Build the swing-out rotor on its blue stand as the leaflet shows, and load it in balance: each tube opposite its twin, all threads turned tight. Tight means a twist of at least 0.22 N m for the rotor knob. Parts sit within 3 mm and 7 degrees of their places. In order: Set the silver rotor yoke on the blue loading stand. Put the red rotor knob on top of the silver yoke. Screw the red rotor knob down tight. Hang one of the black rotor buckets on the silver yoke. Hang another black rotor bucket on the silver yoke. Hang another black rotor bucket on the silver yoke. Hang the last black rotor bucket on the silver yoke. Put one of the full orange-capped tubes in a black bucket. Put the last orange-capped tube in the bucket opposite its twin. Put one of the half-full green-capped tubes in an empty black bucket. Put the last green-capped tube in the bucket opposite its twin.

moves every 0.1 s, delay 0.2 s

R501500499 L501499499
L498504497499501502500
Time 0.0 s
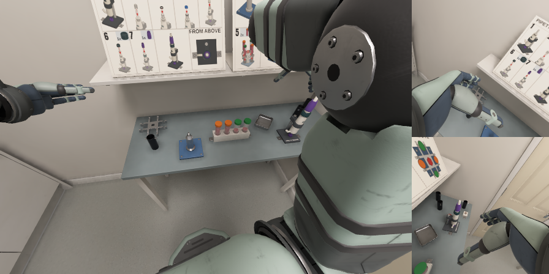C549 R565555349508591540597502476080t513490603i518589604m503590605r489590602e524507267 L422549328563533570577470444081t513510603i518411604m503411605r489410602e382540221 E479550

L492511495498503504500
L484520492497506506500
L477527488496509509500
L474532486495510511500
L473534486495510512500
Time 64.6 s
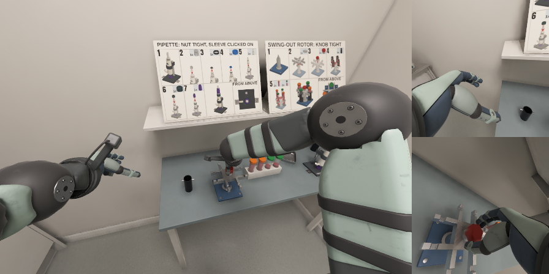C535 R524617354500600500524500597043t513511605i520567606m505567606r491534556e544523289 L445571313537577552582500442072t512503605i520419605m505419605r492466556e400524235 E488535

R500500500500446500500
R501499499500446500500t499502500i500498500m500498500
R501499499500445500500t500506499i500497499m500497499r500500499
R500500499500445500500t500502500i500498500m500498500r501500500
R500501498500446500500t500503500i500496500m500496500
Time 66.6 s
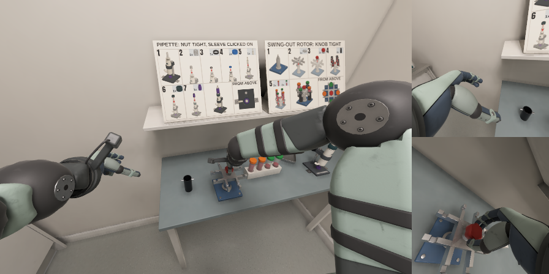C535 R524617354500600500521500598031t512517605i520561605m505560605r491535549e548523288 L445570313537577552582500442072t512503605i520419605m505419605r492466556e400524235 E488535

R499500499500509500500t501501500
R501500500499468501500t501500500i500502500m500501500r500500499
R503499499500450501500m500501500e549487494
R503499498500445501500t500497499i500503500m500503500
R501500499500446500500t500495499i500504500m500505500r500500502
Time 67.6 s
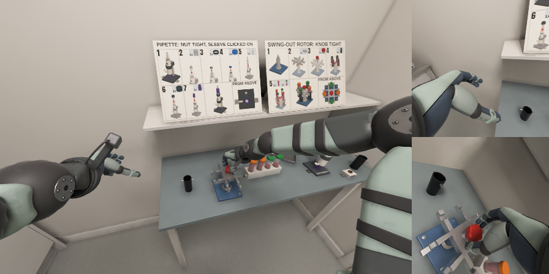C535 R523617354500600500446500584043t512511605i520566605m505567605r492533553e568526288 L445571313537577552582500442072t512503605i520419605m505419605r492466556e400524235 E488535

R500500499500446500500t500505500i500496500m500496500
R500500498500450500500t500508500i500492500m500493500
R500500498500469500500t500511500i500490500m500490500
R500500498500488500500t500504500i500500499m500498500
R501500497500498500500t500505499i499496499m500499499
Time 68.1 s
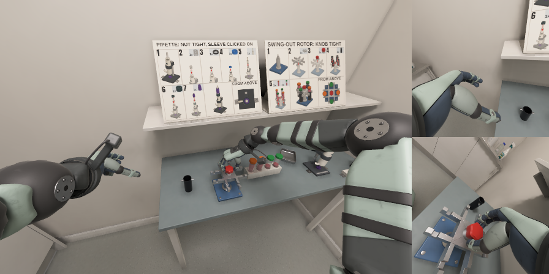C535 R523618354500600500400500503031t513518605i520562606m505561605r492534556e573537296 L445571313537577552582500442072t512503605i520419605m505419605r492466556e400524235 E488535

R501500497500505500500t501517495i499490498m500493497r500500498
R500499498500523500500t503527490i498484496m500487495
R500499499500541500500t504529489i498483495m500485494r500500497e512487482
R500499499500548500500t504526491i498484496m499486496
R500498499500550500500t504523492i498486496m499488496r500500498
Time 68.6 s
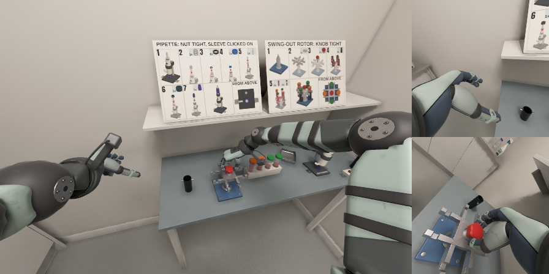C535 R523618354500600500401500513028t511520604i520561605m505560605r492534554e573536296 L445571312537577552582500442072t512503605i520419605m505419605r492466556e400524234 E488535

R500498500500549499500t504522493i498486497r500500498
R499498500500549499500t504521494i498487497m500489497r500500498
R499498500501549500500r500500498
R500498499501550500500m500490497r500500498
R500499499500550500500t503524492r500501498
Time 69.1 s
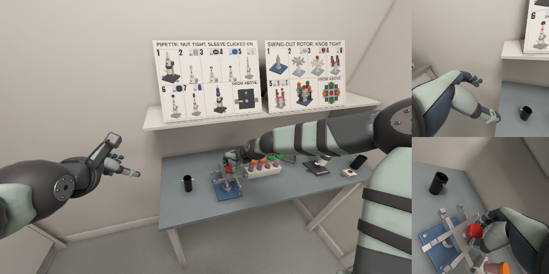C535 R523618354501600500452501588028t513519604i520560605m505559605r492534551e569527288 L445570313537577552582500442072t512503605i520419605m505419605r492466556e400524235 E488535

R500499499500548500500t502523493i499488497r500501498
R500498499501545500500t502524492i499487497
R500498500500540500500t503527491i499486496m500489496r500501499
R501499499500532501500t504530489i498484496m500487495
R501498499500523501500t505531488i498484495m500486494r500501499
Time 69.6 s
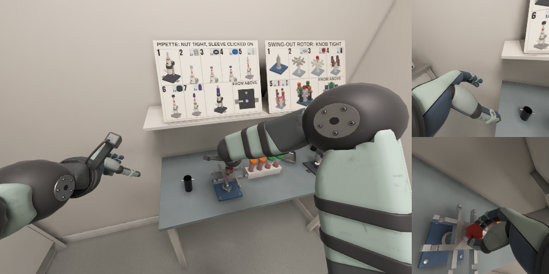C535 R524617354501600500539499592028t512519604i520560605m505559605r492535548e542524289 L445570313537577552582500442072t512503605i520419605m505419605r492466556e400524235 E488535

R501498499500513500500r500501499
Rt505524492i498488497m500490496
Rt505525492i498487497m500489496
Rt505522493i498488497m500490496
hold
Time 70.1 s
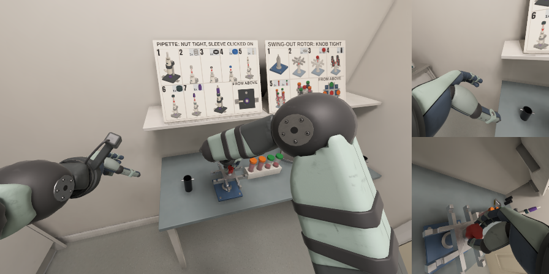C535 R524617354500600500570499572028t511519604i521560605m505559605r492536547e533527290 L445570312537577552582500442072t512503605i520419605m505419605r492466556e400524235 E488535

hold
R501498500500508500500
R501498500500516500500
R500498499500519500500t504526491i498487496m499489496
R500498499500517500500t505529490i497485496m499488496
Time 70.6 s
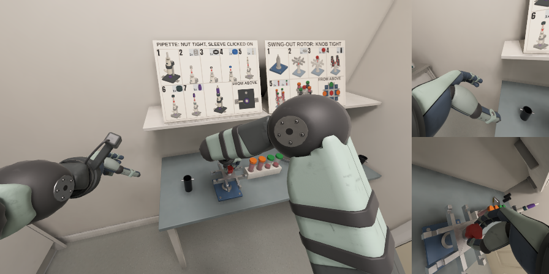C535 R524617354500600500575500566028t512518604i521559606m506559605r492536547e531528291 L445570313537577552582500442072t512503605i520419605m505419605r492466556e400524235 E488535

R501498499500511500500t505531488i497484495m499487495
R501498499
hold
Rt504524492i499487496m501490496
Rt503517496i499491498m501493498
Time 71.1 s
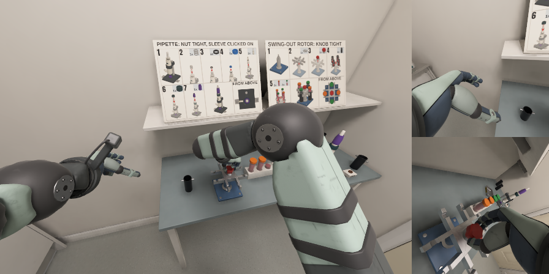C535 R524617354500600500587500549027t512519604i519560605m504559605r492536547e527531293 L445570312537577552582500442072t512503605i520419605m505419605r492466556e400524235 E488535

R501498499501501500500t501506499i500497499m500498499
R501498500501502500500t499500500i499500500m499500500
R501499499500500500500i500501500m499501500
R501499499t500500499
Ri500501500m500501500
R501499499500501500500t501498500i500503500m500503500
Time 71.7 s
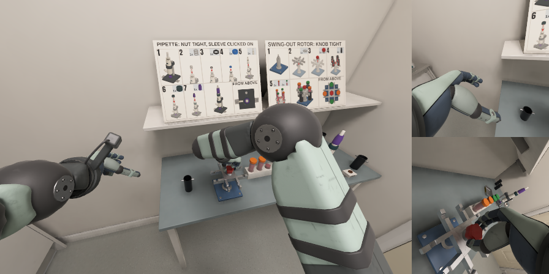C535 R524617354500600501588499548031t512516605i520561605m504560605r492536547e527531293 L445570313537577552582500442072t512503605i520419605m505419605r492466556e400524235 E488535

Rt501494500i500506500m500506500r500499502
R501500499500495500500t501493500m501506500r500499504
R501500500500475501500t500496500i500503500r500500505
R501500500499456501500t500501500i500499500m501500500r500499505
R501499499500447500500t500503500r500499504e546482491
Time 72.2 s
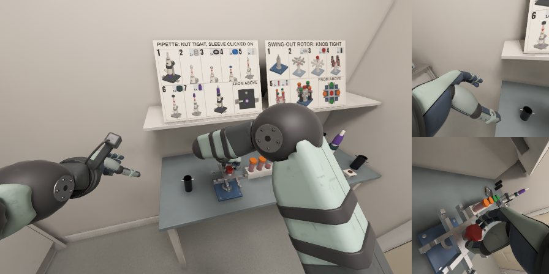C535 R524617354501600501586499551042t513511604i520566606m504565605r492535548e527531292 L445570313537577552582500442072t512503605i520419605m505419605r492466556e400524235 E488535

R501499499500446501500m500498500r500499504
R501500500500447501500t500505500i500496500m500495500
R501500500501452500500t500508500i500492500m500492500
R500499500501470500500t500510500i500490500m500495500
R500499500500488500500t500506501i500494500m500495500
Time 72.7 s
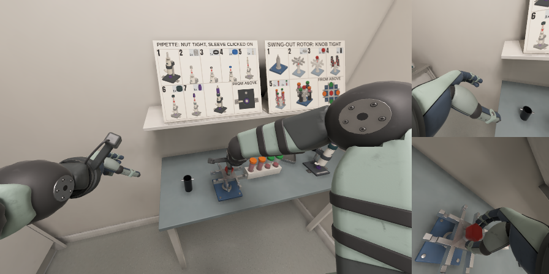C535 R524617354500600500519500598040t513513604i520566606m505565605r492534555e552523288 L445570313537577552582500442072t512503605i520419605m505419605r492466556e400524235 E488535

Rt499501500i500498500m500499500
R500499499500505500500t500512497i499493498m500494498r500500499
R500500498500524500500t502524492i498487496m500489495r500500497
R500500498500542500500t503532489i498483495m499486494
R500499499500545500500t504530489r500500498
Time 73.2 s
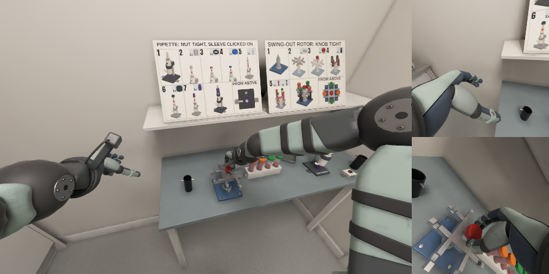C535 R524617355500600500482500598031t513516605i520560606m505559606r492534556e560524288 L445570313537577552582500442072t512503605i520419605m505419605r492466556e400524235 E488535

R500499499500540499500t503523493i499487496m500490496r500500498
R500499499500531500500t504524492i498487496r500500498
R500499499501523500500t505527491i498485496m500488496r500500498
R500499499501512500500t506530489i498484495m499486495r500500498
Ri498484495r500500498
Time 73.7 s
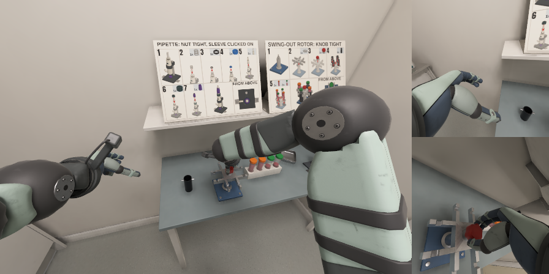C535 R524617354501600500550500587027t511518604i521559605m505558605r492534552e538525290 L445570313537577552582500442072t512503605i520419605m505419605r492466556e400524235 E488535

Rr500501498
Rr500501498
R500499499500502500500t505522493i498487496m500490496r500501498
R500499499500510500500t506524492m500489496
R500499499500518500500t505522493m500490496r500501499
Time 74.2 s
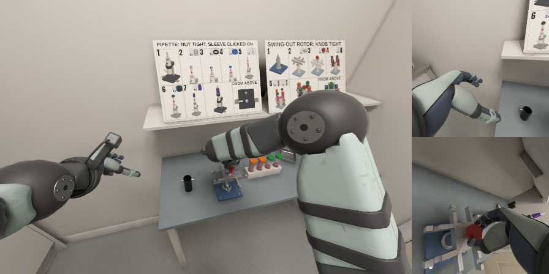C535 R524617354500600501563499578027t512518604i521559605m505558605r492535549e535526290 L445570313537577552582500442072t512503605i520419605m505419605r492466556e400524235 E488535

R500499499500522500500t505523493
R500499499500521500500t505526492i497486496m500489496
R500498499500513500500t505529490i497484495m500487495
Rt505530489
hold
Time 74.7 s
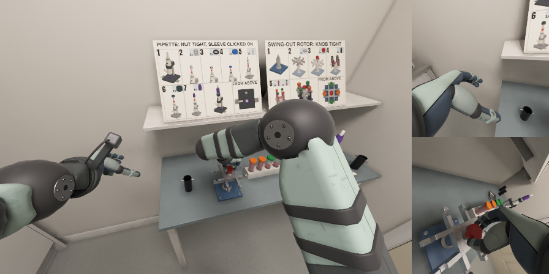C535 R524617354500600500584500555028t513518604i520559605m505558605r492536547e528530292 L445570313537577552582500442072t512503605i520419605m505419605r492466556e400524235 E488535

hold
R500499499500501500500t503516496i499491498m499493498
R500499499500502500500t500499500i500499500m500499500
Ri500501500m500501500
R501499499500499500500
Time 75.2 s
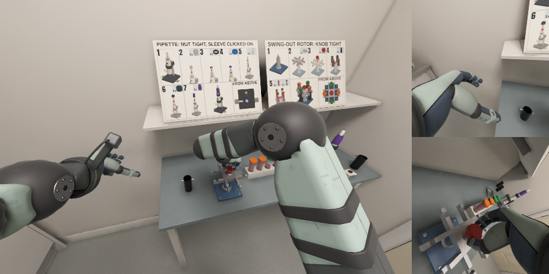C535 R524617354500600500586500551028t513518604i520559605m505558605r492536547e527531293 L445570313537577552582500442072t512503605i520419605m505419605r492466556e400524235 E488535

R501499499500499500500t501500500i500501500m500501500
R501499499500501500500t500499500
Rt500495500i500504500m500505500
R501500499500495500500t500493500i500507500m500509500r500499504
R501500500500476500500t500496500i500505500m500506500r500498505
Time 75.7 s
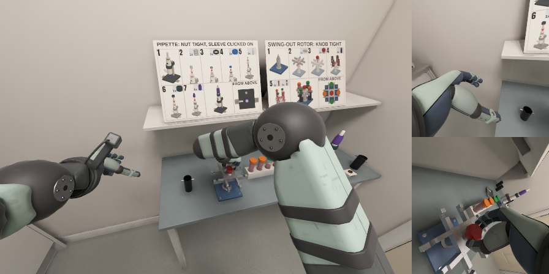C535 R524617354500600500586500550033t513516604i520562606m505560606r492536547e527531293 L445570313537577552582500442072t512503605i520419605m505419605r492466556e400524235 E488535

R501499500500457501500t500501500i500501500m500501500r500498506
R501499499500448501500i500498500r500499504
R501499499500447501500t500503500m500498500r500500504
R501500500500448501500t500505500i500495500m500495500e558496497
R501500501500453500500t500508500i500492500m500492500r500500501
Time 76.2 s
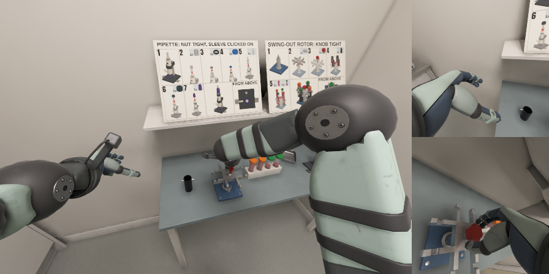C535 R524617354500600500547500588041t513512604i520566606m505566606r492534553e540524289 L445570313537577552582500442072t512503605i520419605m505419605r492466556e400524235 E488535

R501499500501469500500t500510500i500494500m500494500
R500499499501488500500t500499500i500496500m500494500
R499499499500498500500t499505499i500495499m500497499
R499499499499505500500t500517495i499489497m500492496r500500498
R500499498499524500500t502529490i498485495m500487494
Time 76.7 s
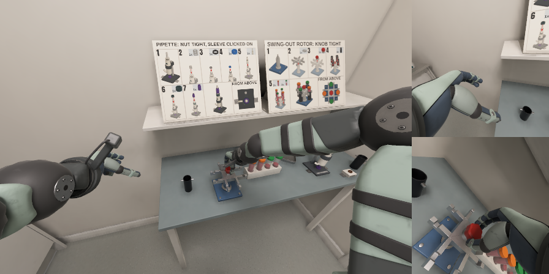C535 R523617354500600501481499598031t513517605i520561606m505559606r492534555e560524287 L445570313537577552582500442072t512503605i520419605m505419605r492466556e400524235 E488535

R500499498500542500500t503531489i498484495m499486494r500500498
R500499498501545499500t504531489i498483495m499485494r500500498
R500499499501539499500r500500498
R501499499500531500500r500500498
R501499499500523501500t506530489r500500498
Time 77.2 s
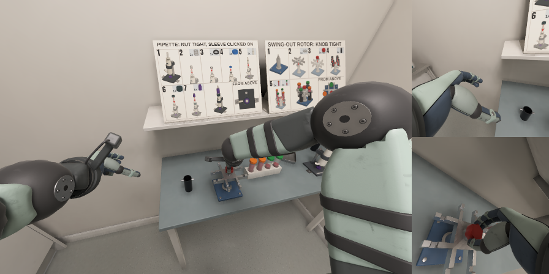C535 R524617354500600500532500595027t511519604i521559605m505558605r492534553e545523288 L445570313537577552582500442072t512503605i520419605m505419605r492466556e400524235 E488535

R501499499500513500500
Rr500500498
hold
Rt506531489r500501498
R501499499501501500500
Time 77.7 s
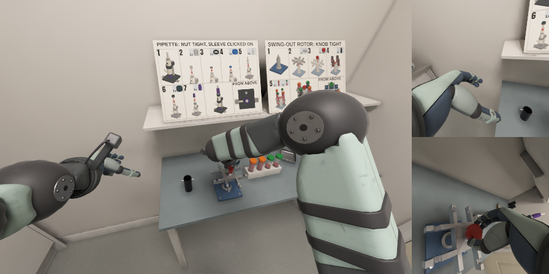C535 R524617354500600500563500578027t511518604i521559605m505558605r492534550e535526290 L445570313537577552582500442072t512503605i520419605m505419605r492466556e400524235 E488535

R501499499501509500500
R500499499500518500500
R500499499500522500500t506531488r500501499
R500499499500521500500
R500499499500513500500
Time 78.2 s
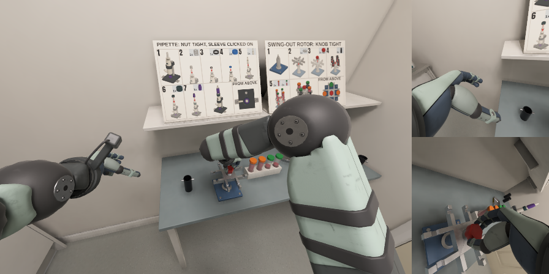C535 R524617354500600500576500565027t512518604i521559605m505558605r492535548e532528291 L445570313537577552582500442072t512503605i520419605m505419605r492466556e400524235 E488535

R501499499500505500500t507531488i496482494
hold
hold
hold
hold
hold
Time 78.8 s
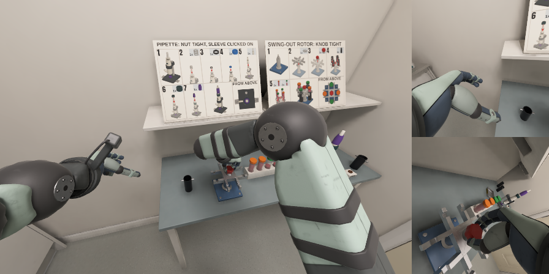C535 R524617354500600500586500552027t513518604i520559605m505558605r492536547e528531293 L445570313537577552582500442072t512503605i520419605m505419605r492466556e400524235 E488535

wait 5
R500499499500501500500t504521494i499488497m500491497
R501499499500502500500t501505499i500497499m500498499
R501499499500501500500t500499500i500501500m500501500
R500499499500499500500
R500499499500500500500t501500500i499501500
R501499499t501500500m500501500
Rt501497500i500503500m500503500
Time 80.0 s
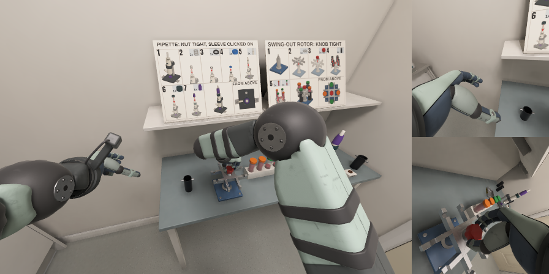C535 R524617354500600500586500552032t512516604i520561606m505560605r492536547e528531293 L445570313537577552582500442072t512503605i520419605m505419605r492466556e400524235 E488535

R501499499500495500500t501493500i500506500m500508500r500499503
R501499499500476500500t500494500i501506500r500498505
R501500500500457500500t499500500i500501500m500501500r500498506
R501500499500449501500t500502500m500499500r500499505e546483492
R501499499500448501500t500503500i500498500m500498500r500500504
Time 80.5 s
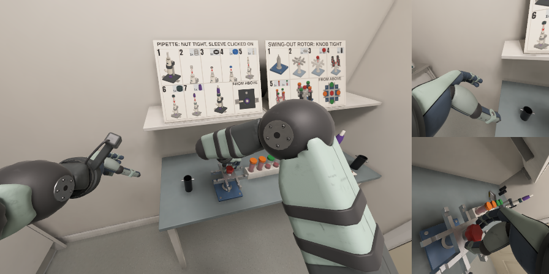C535 R524617354500600500577500564043t513511605i519567606m505566605r492535550e531528291 L445571312537577552582500442072t512503605i520419605m505419605r492466556e401524234 E488535

R501499500500448501500t500505500i500496500m500496500
R501500501500452501500t500508500i500493500m500493500
R500500500501470500500t500511500i500490500
R500499499501489500500t500499500i500494500m500494500
Rt499501499i500498499m500499499
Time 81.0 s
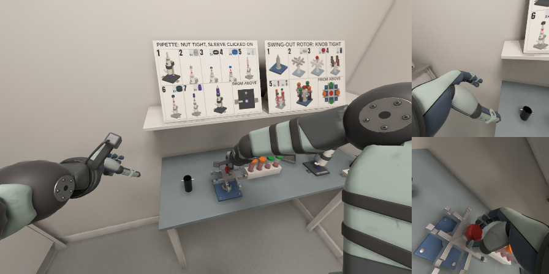C535 R524617354500600500491500600033t513516605i520562606m505562606r492534556e558523288 L445571313537577552582500442072t512503605i520419605m505419605r492466556e400524235 E488535

R500499499500505500500t500513497i499493498m500494498r500500499
R500499498500524500500t501526493i499488497m500489496r500500497
R500499498500542500500t502529491i499486496m500488495
R500499499500545499500t504529491i498485496m500487495r500500498
R500499499500540499500t508530489i497484495m499486494r500500498
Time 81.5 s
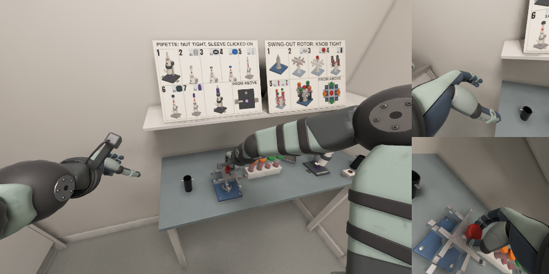C535 R523617354500600500497500600028t512518604i520559605m505558605r492534554e556523287 L445570313537577552582500442072t512503605i520419605m505419605r492466556e400524235 E488535

R501499499500532500500t512530489m499485494r500500498
R502499498500523500500t515530489r500500498
R502499498500513500500t517530489m499484494r500500498
Rt518530489r500500498
Rt519530488m498484493r500500498
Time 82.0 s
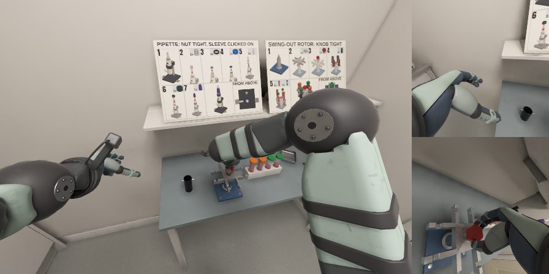C535 R524617354500600500557500582025t503520603i521557605m506559605r492534551e536526290 L445571312537577552582500442072t512503605i520419605m505419605r492466556e401524234 E488535

R501499498t520530488i496485495r500501498
R501499499500503500500
R500499499500511500500
R500498499500519500500t520530488i496483495m500487495r500501499
R500498499500523500500
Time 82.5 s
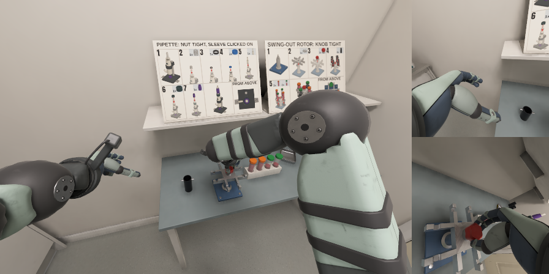C535 R524617354500600500563500578024t505521604i522558605m504557604r492535548e535526290 L445570313537577552582500442072t512503605i520419605m505419605r492466556e400524235 E488535

R499499500500522500500t521530487i496482494
R497499502501514501500m500492497
Rt519527489m500495498
hold
Rt518525490i496482494m501496499
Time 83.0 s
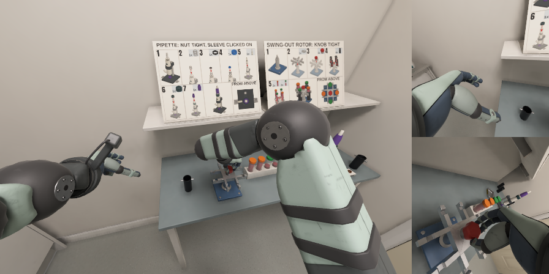C535 R524617354500600500585500553021t507522603i521559605m504552603r492536547e528530293 L445570313537577552582500442072t512503605i520419605m505419605r492466556e400524236 E488535

Rt511519494i497486496m501497499
Rt505506499i499495499m500499500
Rt501500500i501500500m499500500
Rt502499500i500501500
Ri500501500m500501500
Rt503500500i500501500
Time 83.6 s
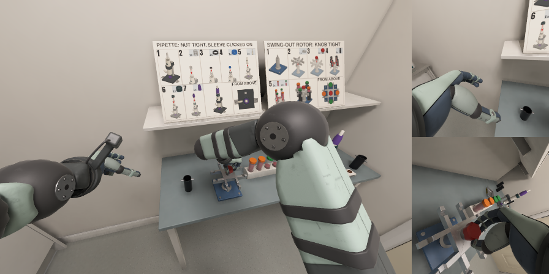C535 R524617354500600500585500552022t505521603i521559605m504553604r492536547e528531293 L445570313537577552582500442072t512503605i520419605m505419605r492466556e400524236 E488535

Rt503498500i500503499m501503499
Rt506493501i499507500m501508500r500499502
Rt508490501i499508500m501513501r500499504
Rt507492501i499505500m502513501r500499504
Rt503497501i499500500m501506501r500499505
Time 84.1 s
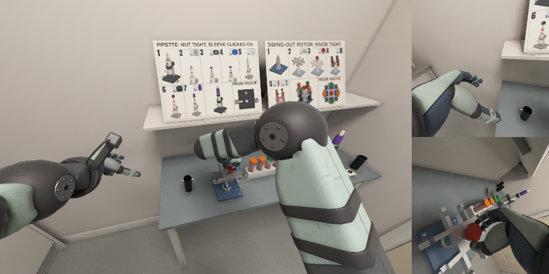C535 R524617354500600500586500552032t507517603i521564605m504559604r492536547e528531293 L445571313537577552582500442072t512503605i520419605m505419605r492466556e400524235 E488535

Rt501501500m501500500r500499504
R501499499500497500500r500499503
R501499500500479500500m500498500r500500502
R501500501500460500500
R502500500500451500500
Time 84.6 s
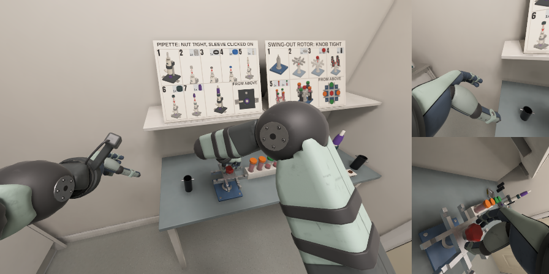C535 R524617354500600500584500554044t513511604i520567605m505568605r492534554e528530293 L445571313537577552582500442072t512503605i520419605m505419605r492466556e400524235 E488535

R501500499500450501500
R500499499500450501500e555495497
R500499500500451500500
R501499500500451500500
R501499499500453500500t500501500i500498500m500499500
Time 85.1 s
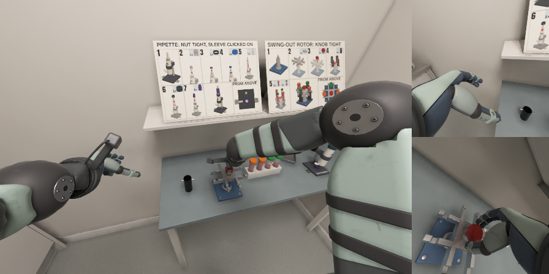C535 R523617355500600500512500599043t513512604i520567605m505567605r492534555e551523288 L445571313537577552582500442072t512503605i520419605m505419605r492466556e400524235 E488535

R500499499501469500500t500504500
R500499499501488500500t500512499i500494499m500495499r500500498
R499499499500497500500t500501500i500499500m500500501r500500501
Rt500497500i500501500m500500501r500500501
Rr500500501
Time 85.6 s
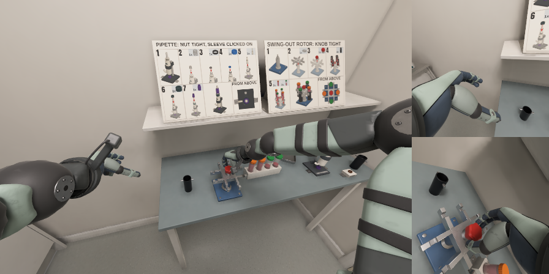C535 R523618354500600501450499586036t513516604i520564605m505565605r492534555e569527288 L445571313537577552582500442072t512503605i520419605m505419605r492466556e399524235 E488535

hold
hold
hold
R500499498
hold
hold
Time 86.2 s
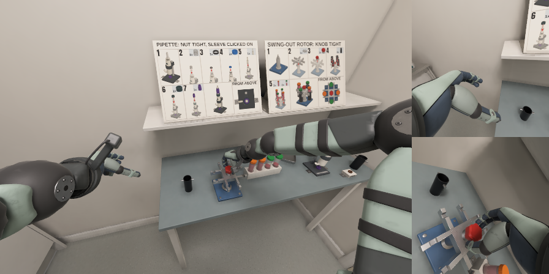C535 R523617355500600500449500586039t513513604i520565605m505565606r492534556e570527288 L445571313537577552582500442072t512503605i520419605m505419605r492466556e400524235 E488535

hold
R499500498t500502500i500499500m500499499
R499500497t500509500i500496500m500495499r500500499
R499500497t500503500i500497500m500497500r500500499
Rt500507500i500496500m500497500
R499500498t501512497i499494499m500494498r500500498
Rt501515497i499493499m500493498
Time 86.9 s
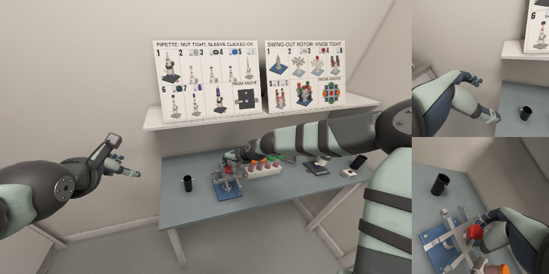C535 R523618354500600500449500586032t513517604i520562605m505562605r492534555e569527288 L445571313537577552582500442072t512503605i520419605m505419605r492466556e400524235 E488535

Rt502524492i499489497m500488496r500500498
R499499498500501500500t503528490i499486496m500486495r500500498
R499499498500508500500t503530489i499484496m500484495r500500498
R499499499500515500500r500500498
R499499499500521500500m499483495r500500498
R499500499500525500500t506530488m499483494r500500498
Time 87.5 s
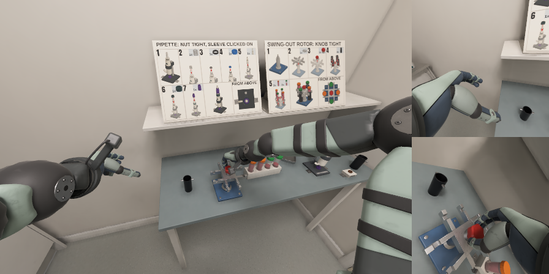C535 R522618353500600500457500590027t511520604i521559605m506561605r492534551e568526287 L445571313537577552582500442072t512503605i520419605m505419605r492466556e400524235 E488535

R500500499500526500500
R501500499500526500500t512530488i497488496m498482493r500501498
R501500500500523500500t515530488
R502499499500520500500t519530489m497481493
R503499499500515500500t521530488r500501499
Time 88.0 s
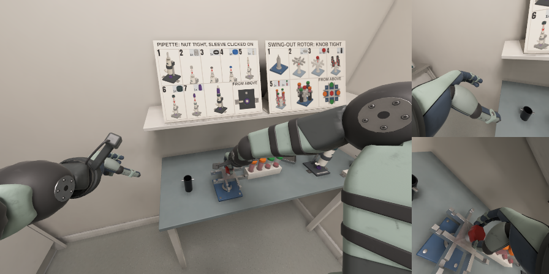C535 R522618354500600501500499600025t501521603i521556604m507562605r492535548e555523287 L445571313537577552582500442072t512503605i520419605m505419605r492466556e400524235 E488535

R503500499499510499500
R504500499499506499500t523531487m497479492
hold
R504500499500503500500t525531487
hold
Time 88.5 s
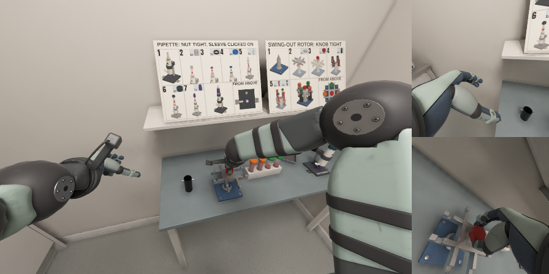C535 R522618354500600501518499598025t502522603i521555604m507563605r492536547e547523288 L445571312537577552582500442072t512503605i520419605m505419605r492466556e400524235 E488535

hold
Rt495519491m498483494
R506499494t491505499i499490497m499482494 Li499498500m500505499
Rt491502501 Lt501503500i497496500m499523493
Ri499489497 Lt501505499i495494499m499536479
